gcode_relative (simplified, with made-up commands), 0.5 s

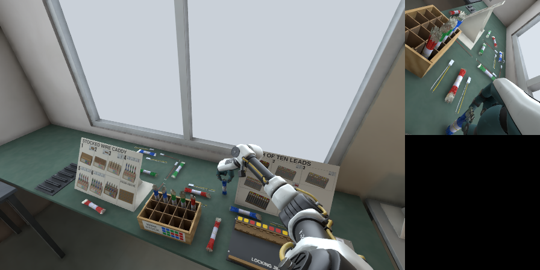R 464 -548 926, 4 -7 -100, 88 48 0, 10, tips 15 30 125, 15 65 126, 6 44 69, -10 41 62, -21 40 56. Base. Head -40 32. Camera 60 -65 1573, 65 -55 -53, -64 -76 0

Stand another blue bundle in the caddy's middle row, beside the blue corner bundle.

G91 G1 X0.3 Y-0.2 Z19.6 A3.0 B1.5 C0.1 S0.0
